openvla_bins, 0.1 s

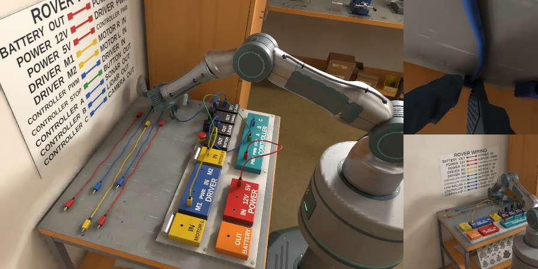R -92 -163 1280, 20 -16 97, -97 -21 16, 11. Base. Camera 726, 5 -76 -65

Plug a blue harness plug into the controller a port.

128 126 126 128 128 128 1 128 128 128
